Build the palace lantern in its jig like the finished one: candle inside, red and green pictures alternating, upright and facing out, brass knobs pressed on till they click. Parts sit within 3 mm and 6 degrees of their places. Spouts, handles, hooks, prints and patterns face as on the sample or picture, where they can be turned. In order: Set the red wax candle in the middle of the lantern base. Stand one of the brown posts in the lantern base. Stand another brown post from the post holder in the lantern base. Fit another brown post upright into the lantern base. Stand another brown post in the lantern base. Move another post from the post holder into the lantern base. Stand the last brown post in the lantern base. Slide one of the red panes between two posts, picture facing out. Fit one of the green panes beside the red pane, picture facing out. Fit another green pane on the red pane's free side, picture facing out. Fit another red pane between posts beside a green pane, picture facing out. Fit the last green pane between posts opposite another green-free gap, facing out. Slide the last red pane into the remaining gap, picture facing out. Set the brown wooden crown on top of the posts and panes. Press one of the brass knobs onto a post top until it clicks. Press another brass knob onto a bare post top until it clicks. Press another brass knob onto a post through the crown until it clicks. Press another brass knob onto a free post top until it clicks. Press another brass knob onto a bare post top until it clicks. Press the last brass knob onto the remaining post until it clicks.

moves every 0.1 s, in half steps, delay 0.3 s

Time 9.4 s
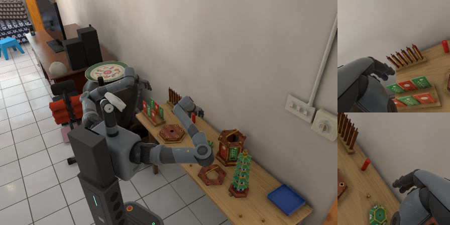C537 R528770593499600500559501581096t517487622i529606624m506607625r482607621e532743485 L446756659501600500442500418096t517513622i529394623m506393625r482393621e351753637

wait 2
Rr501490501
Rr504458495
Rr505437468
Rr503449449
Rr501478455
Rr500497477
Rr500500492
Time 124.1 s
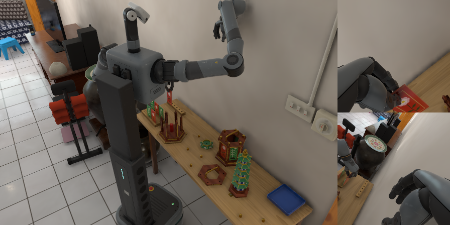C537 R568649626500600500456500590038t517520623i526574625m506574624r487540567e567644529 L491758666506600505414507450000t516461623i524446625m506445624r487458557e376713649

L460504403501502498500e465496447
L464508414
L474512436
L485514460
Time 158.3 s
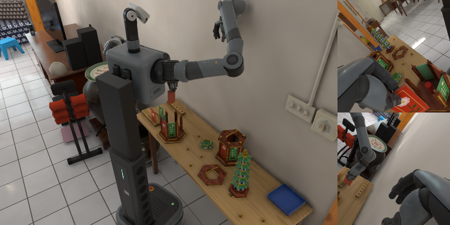C537 R568649626500600500456500590038t517520623i526574625m506574624r487540567e567644529 L495758664501600493458507591000t516460624i524445625m506445625r486458556e405674686

L494516475498526499500
L498508490500510500500
hold
L498500499500500500500
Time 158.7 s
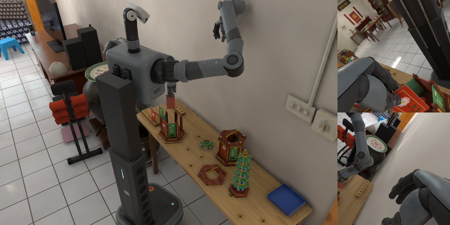C537 R568649626500600500456500590038t517520623i526574625m506574624r487540567e567644529 L493760651501600490497510599000t516460624i524445625m506445625r486458556e414678686

hold
hold
hold
L500506500
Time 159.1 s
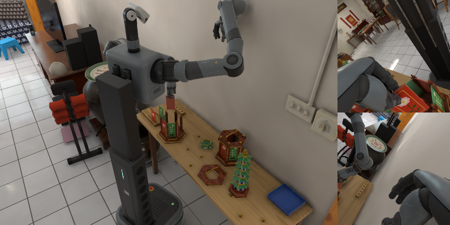C537 R568649626500600500456500590038t517520623i526574625m506574624r487540567e567644529 L492760651501600491499509600000t516460624i524445625m506445625r486458556e415679685

L499514502497500501500
L499522502495500502500
L501528503
L502528501t503484494i499509496m500507496
L500524500
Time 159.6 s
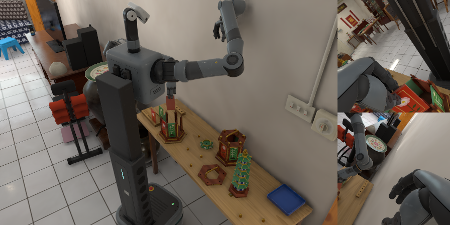C537 R568649626500600500456500590038t517520623i526574625m506574624r487540567e567644529 L492762651500599490499510599000t516460624i524445625m506445625r486458556e416680685

L498516499
L498510499
L500506500
hold
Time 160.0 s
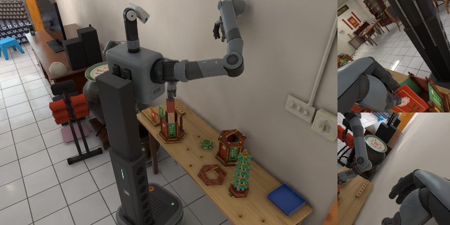C537 R568649626500600500456500590038t517520623i526574625m506574624r487540567e567644529 L493768651500599488499512599000t517460624i524445625m506445624r486458556e418684684

hold
hold
L498512499
L498528499
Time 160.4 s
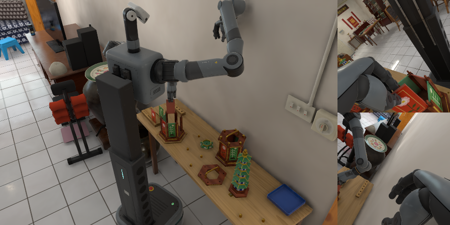C537 R568649626500600500456500590038t517520623i526574625m506574624r487540567e567644529 L493769651500599488499512599000t517460624i524445625m506445624r486458556e418685683

L498546499
L500558500e519526487
L501566498e525532483
L502566501e522534479
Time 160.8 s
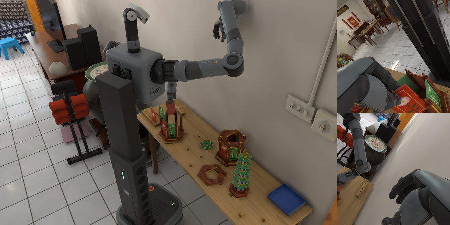C537 R568649626500600500456500590038t517520623i526574625m506574624r487540567e567644529 L492773651500599488499512599000t517460624i524445625m506445624r486458556e418686683

L500564500e521534479
L498558499e520528480
L498548499
L498538499
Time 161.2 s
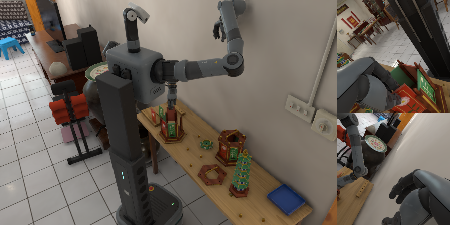C537 R568649626500600500456500590038t517520623i526574625m506574624r487540567e567644529 L493788651500599488499512599000t517460624i524445625m506445624r486458556e423693679

L500524500
L500514500500500500500
L500506500
hold
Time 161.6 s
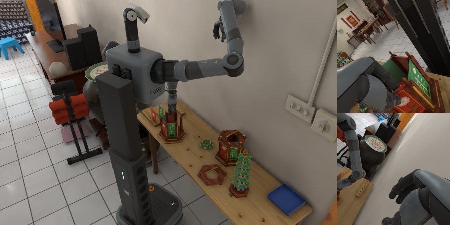C537 R568649626500600500456500590038t517520623i526574625m506574624r487540567e567644529 L492797651500599488499512599000t517460624i524445625m506445624r486458556e427699675

hold
Lt501492497i500505498m500504498
L500500500t501500500i500501500m500501500
Lt500501500i500499500m500499500
L500496500t500501500i500498500m500498500
L500482500t500502500i500498500m500498500
L500462500t500502500i500497500m500497500
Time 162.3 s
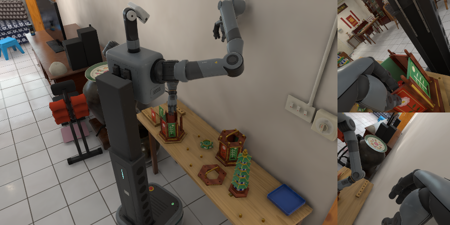C537 R568649626500600500456500590038t517520623i526574625m506574624r487540567e567644529 L493798651500599488499512599001t517462624i524444625m506444624r486458556e428700674

L499434502t500509500i501492500m500492500r500501504
L501412503500496500500i501493500m500493500r500502506e469452534
L506402511499484502500r500502508e465444535
L510406522501470503500e458444529
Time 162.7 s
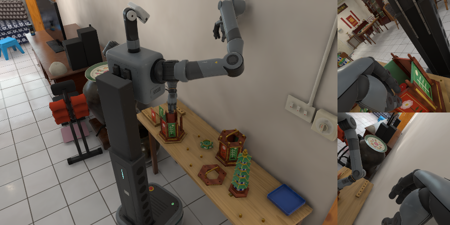C537 R568649626500600500456500590038t517520623i526574625m506574624r487540567e567644529 L493793651500599488499512599007t517464624i525441625m506441624r486458556e426698675

L517430536503452503500r500500504
L520460544504438506500
L517482549504432506500
L512496551502432505500r500500501e460478506
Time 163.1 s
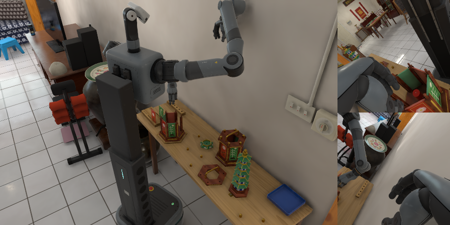C537 R568649626500600500456500590038t517520623i526574625m506574624r487540567e567644529 L494773654501599489483511598020t516471624i525435625m506435624r487460565e418686683

L506500551503430503500e458474505
L496502549505430502500e454470504
L481502546505430502500
L472502542505432502500
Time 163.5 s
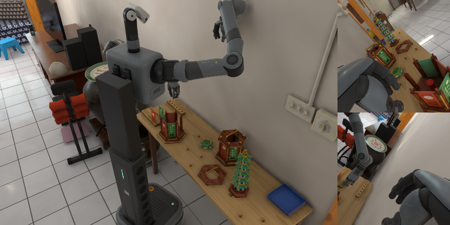C537 R568649626500600500456500590038t517520623i526574625m506574624r487540567e567644529 L498769665501600492437507578020t516472624i525435625m506435624r487460566e408681685

L466500531504438502500
L466500518503444499500e424528470
L462502511503444499500e409556453
L454502510503438499500e409564439
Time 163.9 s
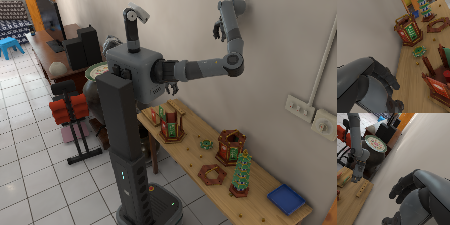C537 R568649626500600500456500590038t517520623i526574625m506574624r487540567e567644529 L494769675501600497407503537020t516472624i525435625m506435624r487460567e398674685

L451506506503434499500
L446520504504432500500
L448540503504436500500
L460562502503450499500
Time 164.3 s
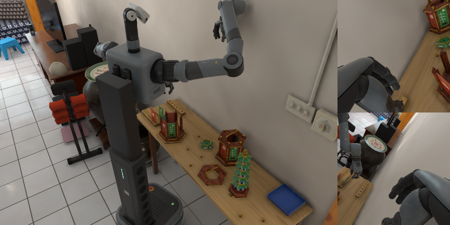C537 R568649626500600500456500590038t517520623i526574625m506574624r487540567e567644529 L485769678503600498400503494020t516472624i525435625m506435624r487460567e381682676

L472578503503466499500
L484578502503480499500
L489574500502490501500
L494566499502494501500
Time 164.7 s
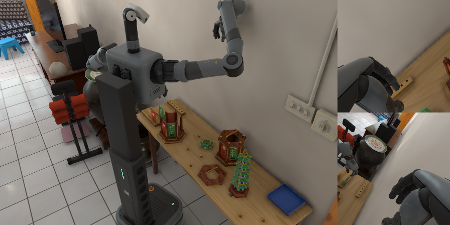C537 R568649626500600500456500590038t517520623i526574625m506574624r487540567e567644529 L475779679504600501411504454020t516472624i525435625m506435624r487460567e369697660

L496562498
L500556500
L500550500
L500540500
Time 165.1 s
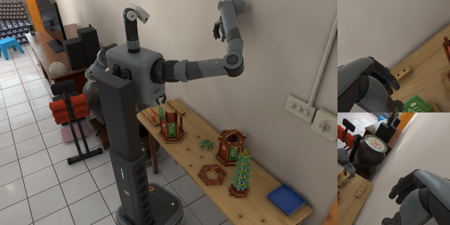C537 R568649626500600500456500590038t517520623i526574625m506574624r487540567e567644529 L474795679504600503415505448020t516472624i525435625m506435624r487460567e371709649

L498526499
hold
L500502500
hold
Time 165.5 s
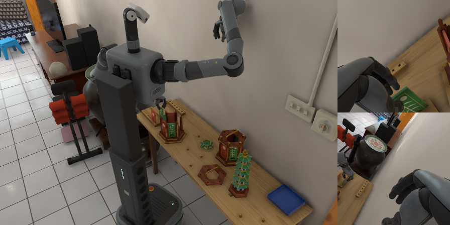C537 R568649626500600500456500590038t517520623i526574625m506574624r487540567e567644529 L474804679504600503415505448020t516472624i525435625m506435624r487460567e375715645

hold
Lt500494500i500505500m500504500
Li499506500m500505500
Lt500494500i499506500m500505500
Lt500494500i499506500m500505500
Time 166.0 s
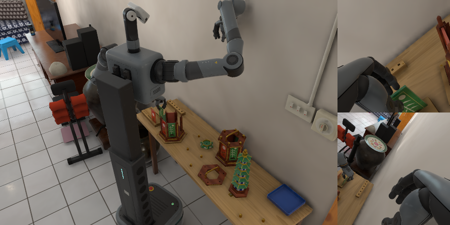C537 R568649626500600500456500590038t517520623i526574625m506574624r487540567e567644529 L474805679504600503415505448020t516471624i525435625m506435624r487460567e375716644

Lt500495500i499506500m500505500
Lt500494500i499506500m500505500
Lt500495499m500505500
Lt500497499i500503499m500503500
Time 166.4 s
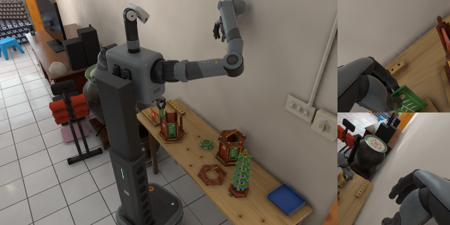C537 R568649626500600500456500590038t517520623i526574625m506574624r487540567e567644529 L474805679504600503415505448005t516464624i524443625m506442625r487460567e375716644

Lt501492497i500505498m500502498r500500499
Lt502486495i499508497m500504497r500500497
Lt503481493i499510496m500506496
L500492500t502483494r500500497
L500476500r500500497e490482517
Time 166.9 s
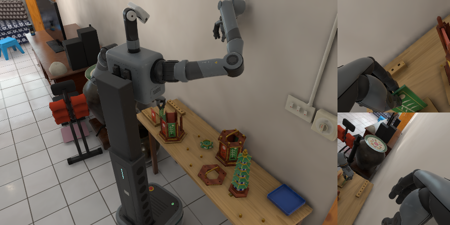C537 R568649626500600500456500590038t517520623i526574625m506574624r487540567e567644529 L474805679504600503415505448001t516462624i524446625m506445625r487460567e375715644

L500454500r500500497e482472525
L499428502r500500497
L500412500
L500404500t503483494r500499497
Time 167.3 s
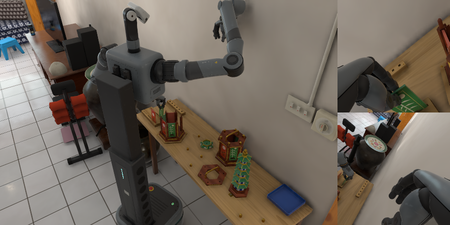C537 R568649626500600500456500590038t517520623i526574625m506574624r487540567e567644529 L474803679504600503415505448000t516461624i524446625m506445624r487460563e374714646

L503404497499508502500
L509404491499524502500
L516412485499540502500r500499498
L522428479498556504500
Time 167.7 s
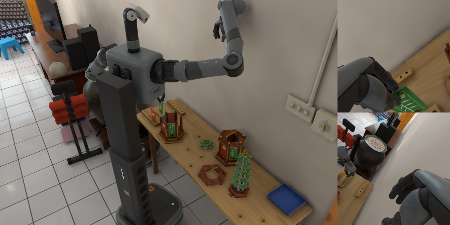C537 R568649626500600500456500590038t517520623i526574625m506574624r487540567e567644529 L474788679504600503415505448000t516461624i524446625m506445624r487460560e368705652

L524446476498566504500
L524462476498570504500
L524472476498570504500
L526478477498570504500
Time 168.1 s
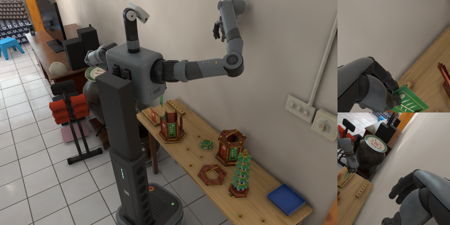C537 R568649626500600500456500590038t517520623i526574625m506574624r487540567e567644529 L477767675503600502404503473000t516461624i524446625m506445624r487458557e368688665

L527484475498570504500
L527490475497570503500
L527492475497572503500
L528494473497572503500
